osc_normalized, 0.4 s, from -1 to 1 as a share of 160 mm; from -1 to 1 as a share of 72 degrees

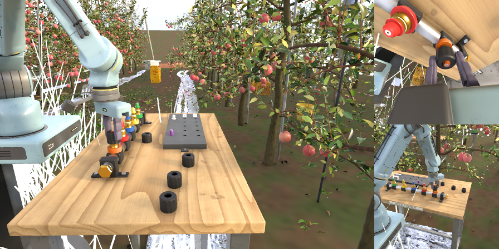R 438 -197 945, 0 0 -100, 76 -65 0, 33. Camera 638 -800 1155, 1 95 -30, 100 -1 0

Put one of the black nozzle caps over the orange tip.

[0.073, 0.025, -0.002, 0.000, -0.001, -0.676, 0.36]
